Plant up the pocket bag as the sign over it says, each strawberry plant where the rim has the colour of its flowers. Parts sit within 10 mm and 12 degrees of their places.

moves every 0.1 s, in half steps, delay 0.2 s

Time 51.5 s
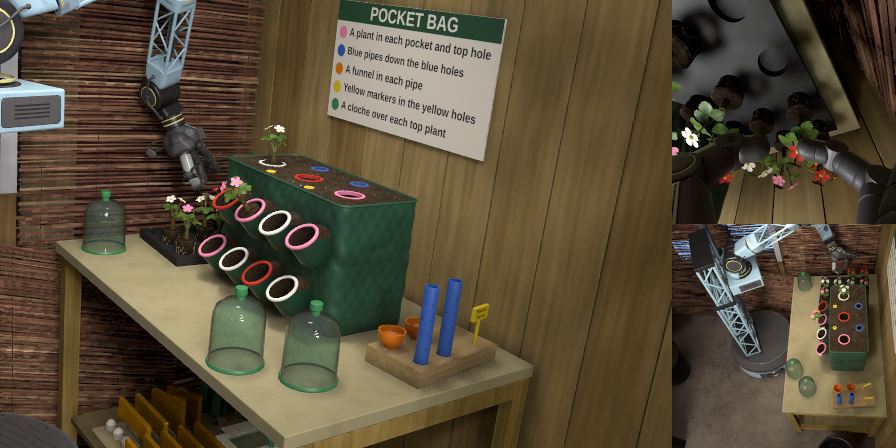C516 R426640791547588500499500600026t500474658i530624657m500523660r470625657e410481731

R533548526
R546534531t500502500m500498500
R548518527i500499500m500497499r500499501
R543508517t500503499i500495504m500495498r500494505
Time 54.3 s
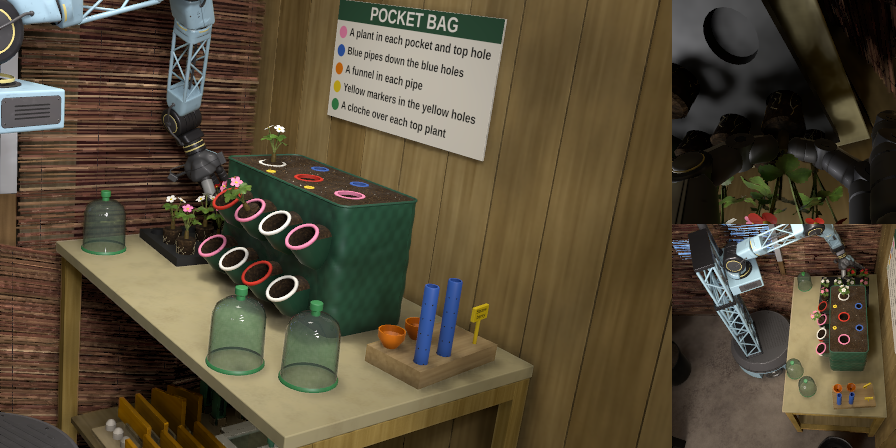C516 R440654798547588501498500600007t500483658i530604673m500513660r470604673e416496734

R477384456501492496500
R481382440501492496500e479384433
R490386426501492496500e479388421
R505394413501492496500
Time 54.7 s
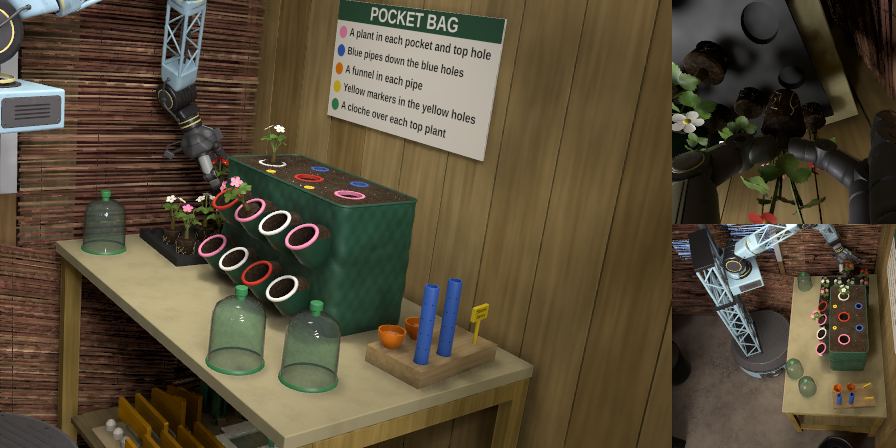C516 R437634793549587504495498600007t500483658i530604673m500513660r470603673e412478726

R514402407501492496500
R519408403501492496500
R525412399501492496500
R530414396501492496500
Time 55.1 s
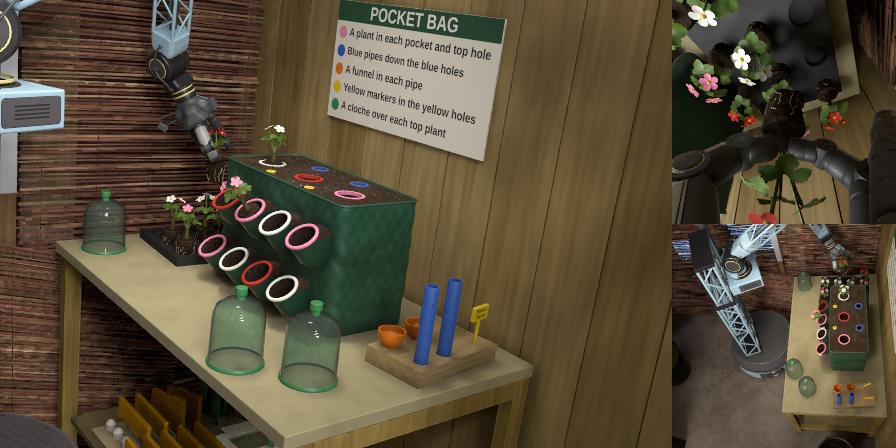C516 R437612777551586509488496599007t500483658i530604673m500513660r470603673e407455709

R530416396501492496500e454418397
R533422395502492494500e447426399
R536426392502492494500e439432402
R540438387502490494500e440442407
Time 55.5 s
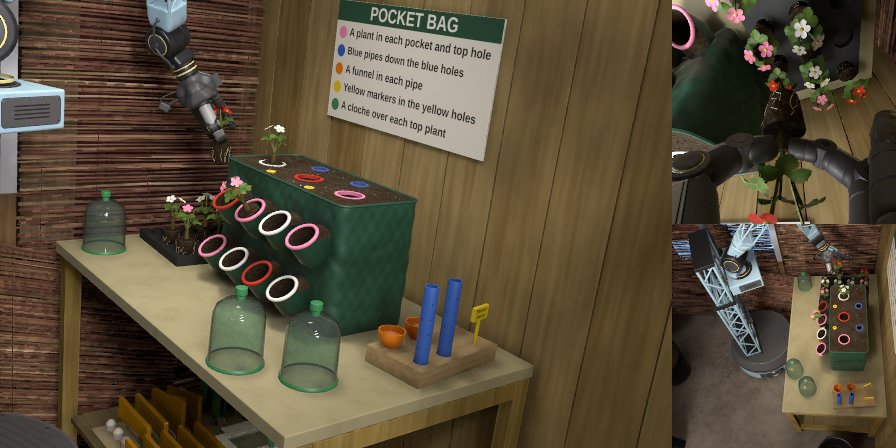C516 R442595757552584514482495598007t500483658i530604673m500513660r470603673e397437689

R542448386502490494500e448454412
R543468394499492496500e461468431
R543480409499492496500e470480453
R541488419501492496500e478486467
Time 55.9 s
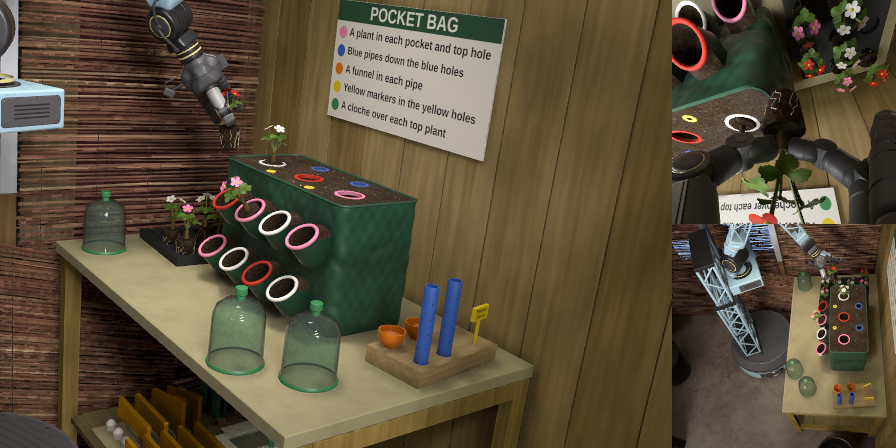C516 R449581734555581520474494596007t500483658i530604673m500513660r470603673e386424669

R544492424502492494500e490492469
R545494427502492494500e501496466
R545496431500492494500e509500463
R544496435501490492500e515502458
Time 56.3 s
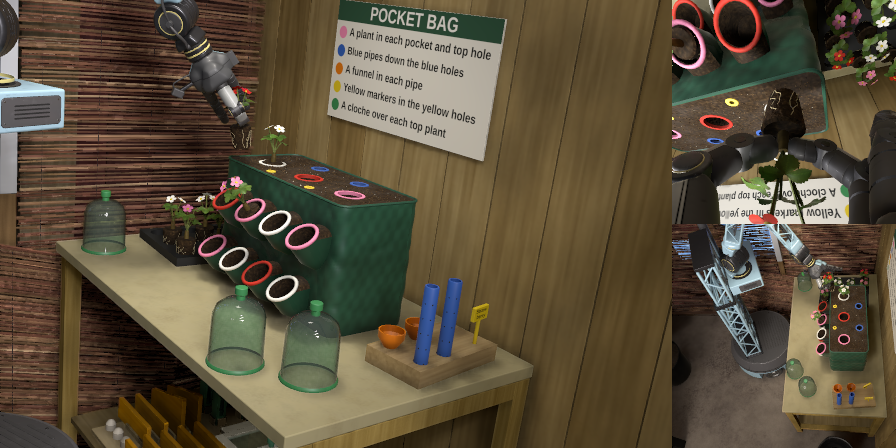C516 R458578716556580524469494595007t500483658i530603673m500513660r470603673e381421661

R541498438503488491500e518506455
R538500439503486491500e520508454
R536502439503486491500e520510454
R534504433501484490500e524512451
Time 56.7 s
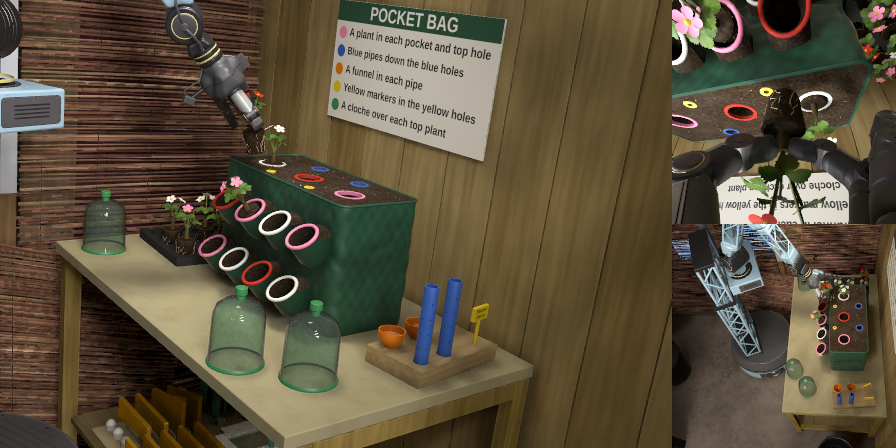C516 R466578703558576529462495592007t500483658i530603673m500513660r470603673e383422652

R529506430502482488500e524514451
R524508426503480486500e525514452
R517510421503478484500e527518452
R512514413502476482500e531522441
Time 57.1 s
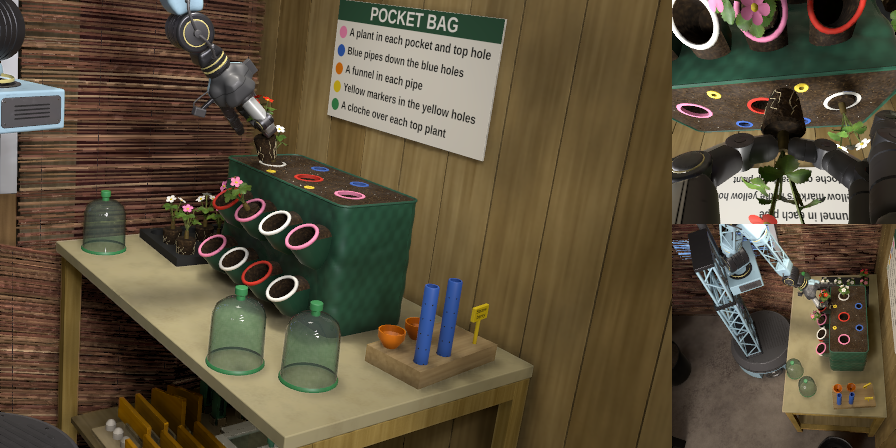C516 R473578689559572536451496587007t500483658i530603673m500513660r470603673e388424642

R500520404503474480500
R487528398502472477500
R469540400502472477500
R457552411500472477500
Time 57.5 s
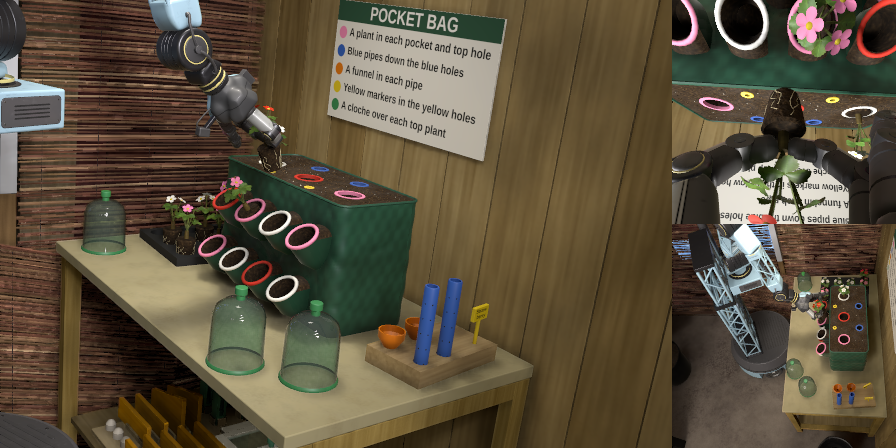C516 R475581672561564547438502578007t500483658i530603673m500513660r470603673e394428630

R452570432501474479500e560574402
R450586455500478483500e580588430
R458596481500484487500e598596469
R469598504500490489500
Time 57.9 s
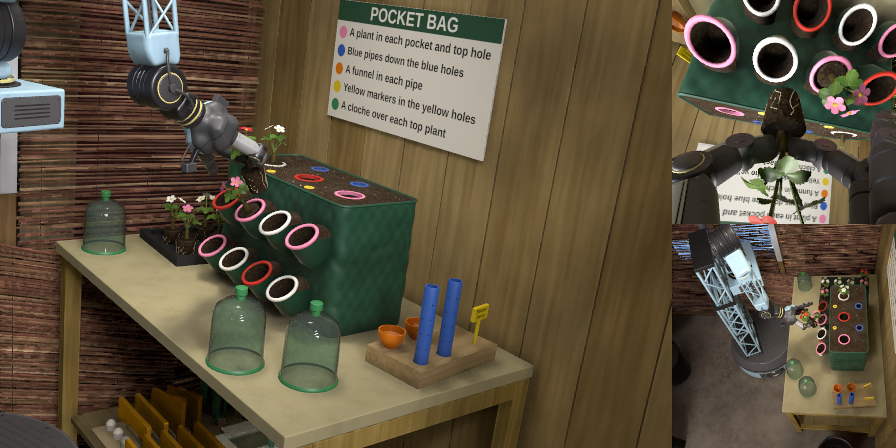C516 R467591655559554559424512564007t500483658i530603673m500513660r470603673e403440611

R479600516499492491500
R493602521498494493500
R506602530498494495500
R518596538499496497500e566604498
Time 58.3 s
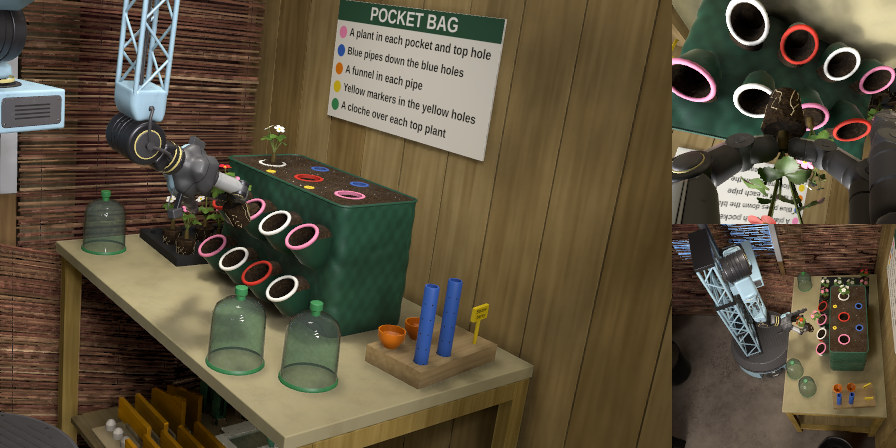C516 R461608653558550564420518558007t500483658i530603673m500513660r470603673e422461604

R524584540499496497500e554592504
R523560531499496497500
R519536524499498497500
R512516513
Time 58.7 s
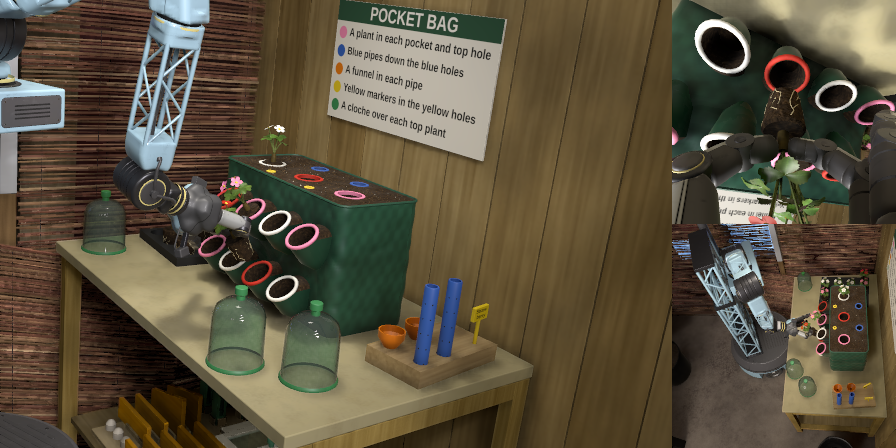C516 R463630660557548567419522554007t500483658i530603673m500513660r470603673e436483602

hold
hold
hold
hold
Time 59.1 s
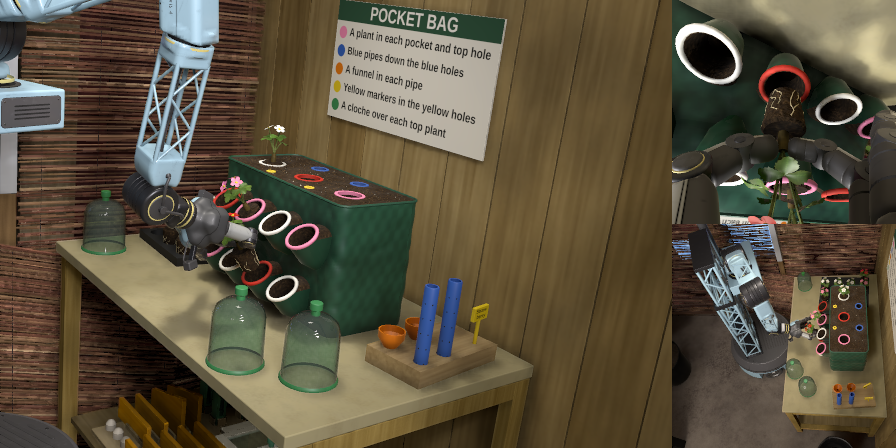C516 R466635664557547567418523553007t500483658i530603673m500513660r470603673e440488604

R501504503503498499500
R505508504505496498500
R509514505508496496500
R511516506507498498500
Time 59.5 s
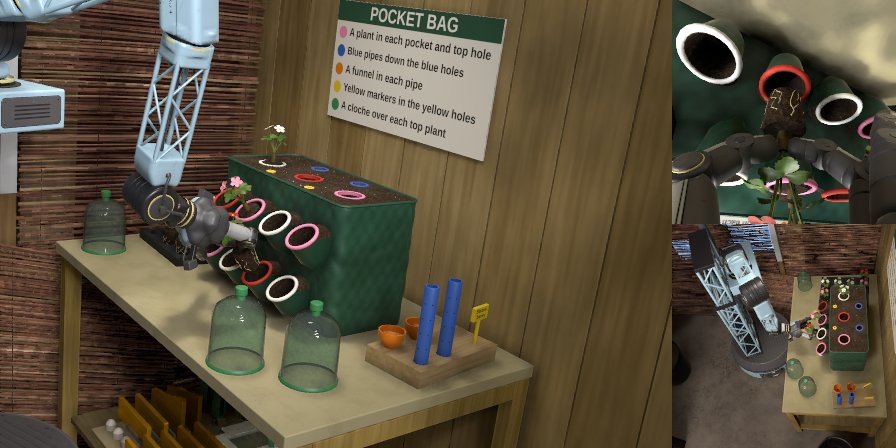C516 R466636664557547568418523553007t500483658i530603673m500513660r470603673e440489604

R508520507
R510518508
R504512506501500498500
hold
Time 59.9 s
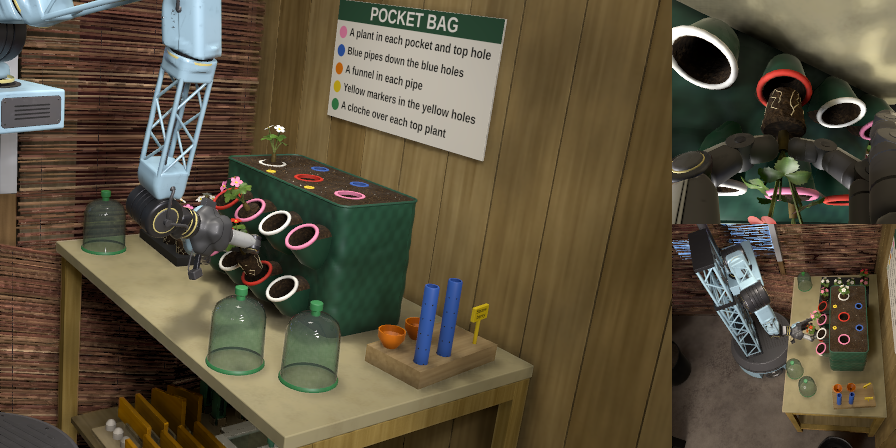C516 R468639665556543571418522552007t500483658i530603673m500513660r470603673e442495602

hold
R500498500
R501500503
R507510505
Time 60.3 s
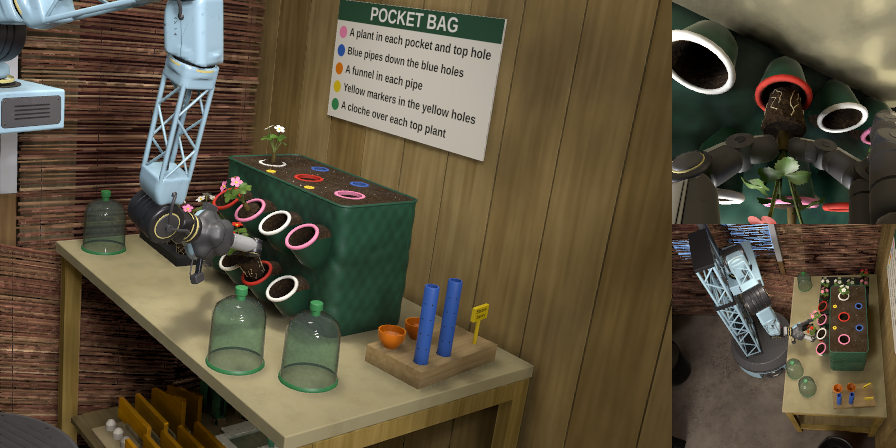C516 R469640666557543571418522552007t500483658i530603673m500513660r470603673e442497602

R514524509
R520536516
R521540518t500502498i500503498m500496498r500503498e515538505
R518532515t500501500i500501499m500499500r500501499
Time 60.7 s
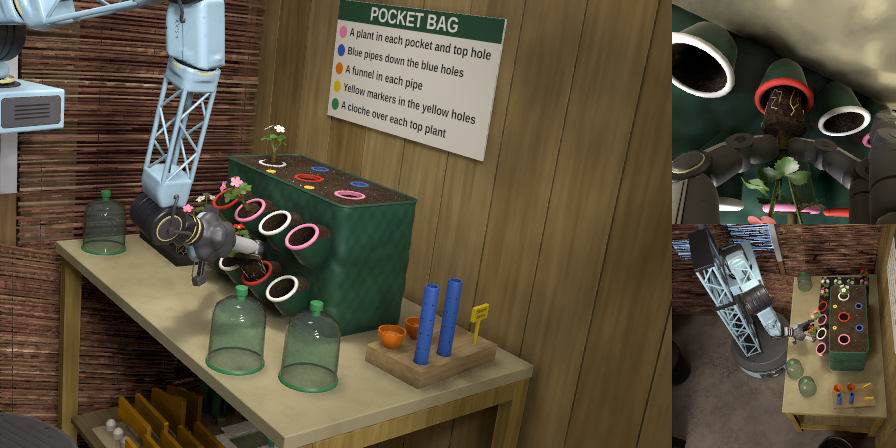C516 R470642667557542571418523552007t500483658i530603673m500513660r470603673e443499603

R511524510t500499500i500501500m500501500r500501500
R506512506
Rt500499500
Rt500499500i500501500m500501500r500501500
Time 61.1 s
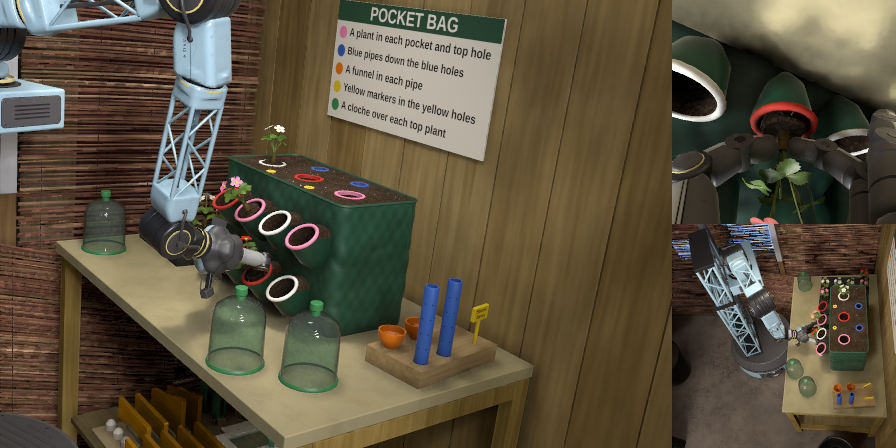C516 R474649669557542571418522552008t500482658i530601675m500514660r470601675e446506604

Rt500496500i500502499m500504500r500502499
Rt500492501i500508495m500508500r500508494
Rt500493500i500513491m500508500r500508494
Rt500496500i500509493r500514490
